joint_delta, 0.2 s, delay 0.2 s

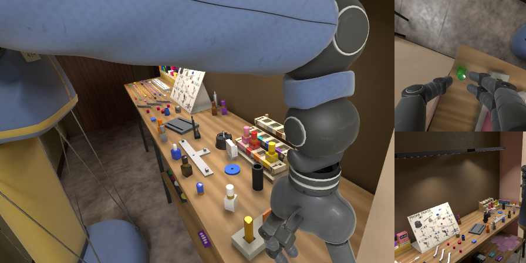R joints 102 60 -120 72 -73 11 -22, 794 -710 931, 0 0 -100, -56 83 0, 32, tips 0 -28 177, 15 27 178, -15 26 178. Torso joints 762. Base. Camera 639 -932 1323, 5 89 -45, 98 -12 -13

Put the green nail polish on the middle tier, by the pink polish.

R496499500497503499499499t500500500i500500500m500500500 B500500500
